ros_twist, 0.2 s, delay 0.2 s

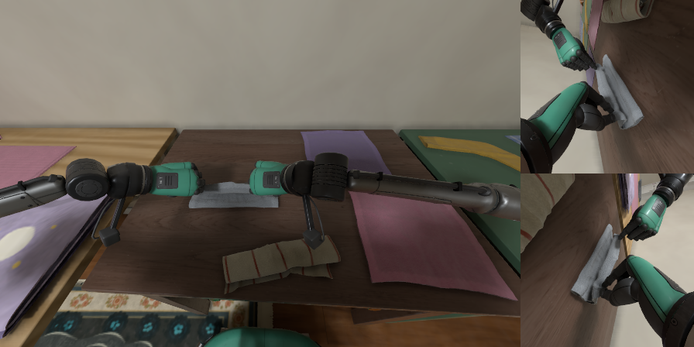R 502 -10 829, 63 -2 -78, 2 100 -1, 0, tips 15 37 125, 16 53 126, 6 45 63, -10 43 56, -22 41 51. L 494 179 830, 63 0 -78, -3 100 -2, 0, tips 16 -38 125, 19 -54 127, 6 -45 63, -10 -43 56, -22 -42 51. Base. Head 3 32. Camera 204 -19 1194, 69 6 -73, 5 -100 -3

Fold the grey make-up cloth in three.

right_twist: {linear: {x: 0.000, y: 0.000, z: 0.000}, angular: {x: 0.00, y: 0.00, z: 0.00}}
right_gripper: {position: 0.000}
right_thumb: {thumb_x: 0.000, thumb_y: 0.000, thumb_z: 0.000}
right_index: {index_x: 0.000, index_y: 0.000, index_z: 0.000}
right_middle: {middle_x: 0.000, middle_y: 0.000, middle_z: 0.000}
right_ring: {ring_x: 0.000, ring_y: 0.000, ring_z: 0.000}
right_little: {little_x: 0.000, little_y: 0.000, little_z: 0.000}
left_twist: {linear: {x: 0.000, y: 0.001, z: -0.002}, angular: {x: 0.00, y: 0.00, z: 0.00}}
left_gripper: {position: 0.000}
left_thumb: {thumb_x: 0.000, thumb_y: 0.000, thumb_z: 0.000}
left_index: {index_x: 0.000, index_y: 0.000, index_z: 0.000}
left_middle: {middle_x: 0.000, middle_y: 0.000, middle_z: 0.000}
left_ring: {ring_x: 0.000, ring_y: 0.000, ring_z: 0.000}
left_little: {little_x: 0.000, little_y: 0.000, little_z: 0.000}
cmd_vel: {linear: {x: 0.000, y: 0.000}, angular: {z: 0.00}}
head: {pan: 0.00, tilt: 0.00}
